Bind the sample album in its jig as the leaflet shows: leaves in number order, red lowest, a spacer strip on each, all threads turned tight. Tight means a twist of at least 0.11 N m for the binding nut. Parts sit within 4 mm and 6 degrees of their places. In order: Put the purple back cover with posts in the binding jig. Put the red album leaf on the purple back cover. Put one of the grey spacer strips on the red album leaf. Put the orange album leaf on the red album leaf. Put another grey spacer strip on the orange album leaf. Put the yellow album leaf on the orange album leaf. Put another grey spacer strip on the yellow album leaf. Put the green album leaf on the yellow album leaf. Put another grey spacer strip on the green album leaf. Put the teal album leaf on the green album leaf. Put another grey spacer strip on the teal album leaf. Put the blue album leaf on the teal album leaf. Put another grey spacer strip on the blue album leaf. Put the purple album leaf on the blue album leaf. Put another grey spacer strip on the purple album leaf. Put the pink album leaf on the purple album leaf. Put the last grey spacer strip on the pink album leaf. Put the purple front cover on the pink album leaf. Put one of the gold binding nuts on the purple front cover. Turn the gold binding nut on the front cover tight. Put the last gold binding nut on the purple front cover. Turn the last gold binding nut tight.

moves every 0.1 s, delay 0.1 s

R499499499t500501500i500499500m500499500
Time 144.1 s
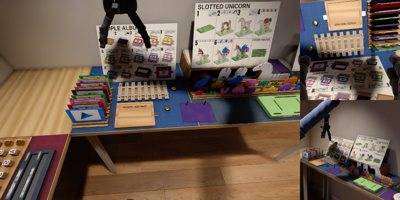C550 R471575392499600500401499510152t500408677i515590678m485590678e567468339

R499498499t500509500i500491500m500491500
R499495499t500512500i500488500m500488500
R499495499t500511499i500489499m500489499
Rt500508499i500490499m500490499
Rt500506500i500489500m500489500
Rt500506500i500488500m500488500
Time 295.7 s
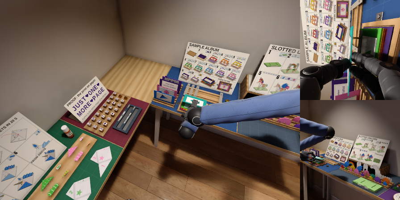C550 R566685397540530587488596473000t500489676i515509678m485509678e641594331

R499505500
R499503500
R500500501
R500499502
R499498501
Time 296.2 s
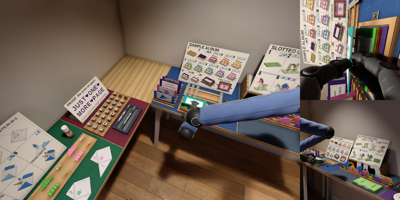C550 R566688398540530587488595473000t500489676i515509678m485509678e639594332

R498498499
R498498498
R498499497
hold
R499501499
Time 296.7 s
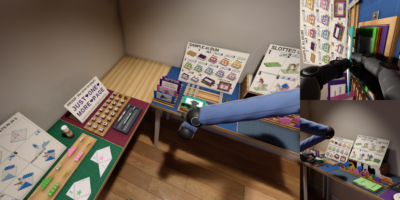C550 R566688398540530587487595473000t500489676i515509678m485509678e639595332

R500502500
R500503501
R499502501
R499500500
hold
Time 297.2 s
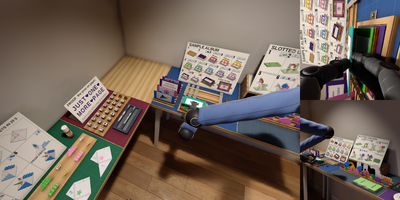C550 R566690398540530587488595473000t500489676i515509678m485509678e638595333

hold
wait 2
R499501499
R499504499t500518491i500485493m500485493
R499503500t500506497i500495498m500495498
Rt500499500i500501500m500501500
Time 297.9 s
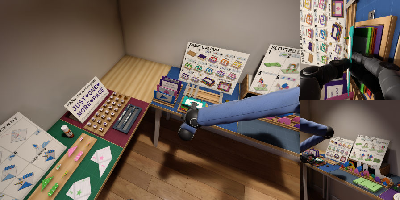C550 R566691398540530587488595473000t500488676i515509678m485509678e637595334

Rt500498500i500502500m500503500
Rt500498500i500504500m500504500
Rt500497499i500504500m500506500
Rt500496500i500505500m500508501
Rt500496500m500509502
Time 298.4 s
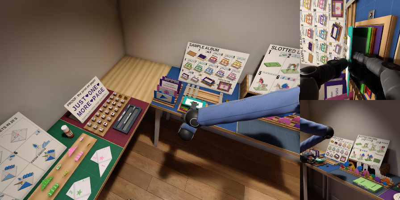C550 R566691399540530587487595473007t500484676i515514678m485511676e637595334

Rt500498500m500509502
R498500498m500509502
R498500496m500509502
R496500493m500509502
R495499489m500508502
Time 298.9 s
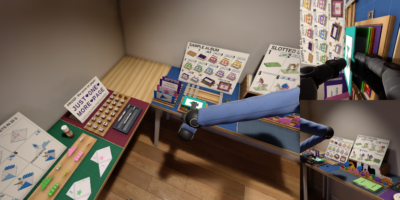C550 R566691397540530587487595472013t500482676i515516678m485518678e638596333

R492497484m500505502
R491493481500500500500
R492480483498500501500m500498500
R494469487496500502500m500495499
R496466492496500502500
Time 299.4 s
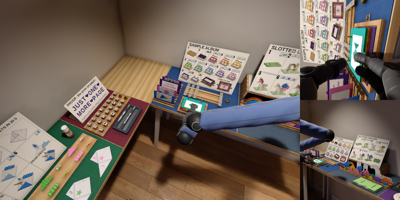C550 R562684389540534585486594469014t500482676i515517678m485520679e645601324

R497469497497499502500m500496499e520496481
R498470499498499501500e517496484
R498472499498499501500e516498483
R499482499e510497490
R499492499e503495499
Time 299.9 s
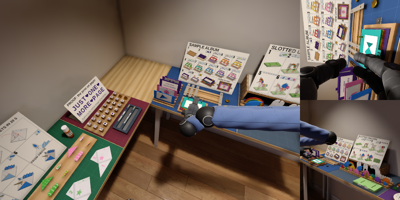C550 R561670388538540583483591463013t500482676i515517678m485517678e654603313

Re500494504
hold
hold
Rt500500501
Rt500490505i500511504m500510504
Rt500470508i500531507m500534507
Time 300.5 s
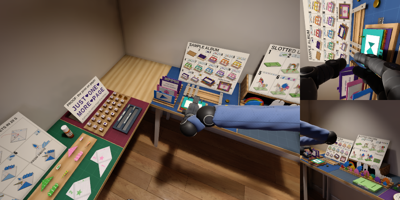C550 R561669388538540584483592464013t500481677i515517678m485517678e654602314

Rt500446504i500558503m500550504
Rt500443497i500554499m500554498
Rt500458493i500539494m500543493
Rt500478494i500522494
Rt500491496
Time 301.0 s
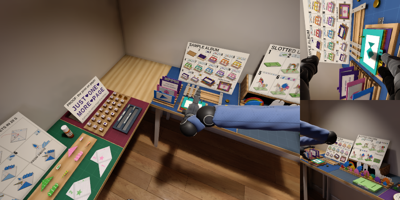C550 R561670388538540584483592464147t500413679i515582681m485584681e654602314

Rt500496498
R499499499500500501500t500503499i500497499m500497499
R504498501500501505500t500512500i500489500m500489500
R509496503501501510500t500512500i500489500m500489500
R513495504501502514500t500510500i500489500m500489500
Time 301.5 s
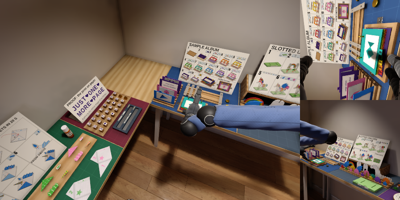C550 R563669389536541583478591465142t500417677i515582679m485581679e656598312

R516494506500502515500t500507499i500490499m500490499
R517496506500502516500t500506499i500490499m500490499
R522497509498505519500t500506500i500489500m500489500
R531499515494509525500t500507500i500488500m500488500e530481464
R537502515492511527500t500508500i500487500m500488500e528493458
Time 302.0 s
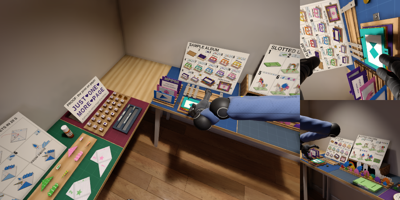C550 R574669393527552581447579468114t500428677i515565678m485565678e667584303

R531501515492511521500t500508500i500488500m500488500
R526504515491511516500t500508500i500488500m500488500
R524506515490512514500t500508500i500488495m500488495
R528509519487516514500t500509500i500488490m500488490
R534513523483520516500t500510500i500487483m500487483
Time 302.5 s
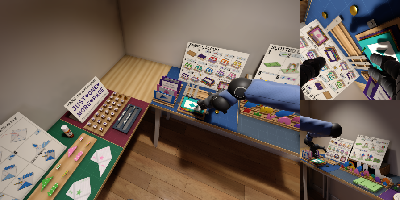C550 R590673402521572566416548474081t500441677i515545675m485545675e670582298

R538517526480523516500t500510499i500489487m500489487
R540519528479526515500t500512492i500490493m500490493
R537520529479527514500t500512487i500490498m500490498e478496534
R534520529480527514500t500512484i500494499m500494499e474486540
R531519528481527514500t500511490i500495500m500495500e471478543
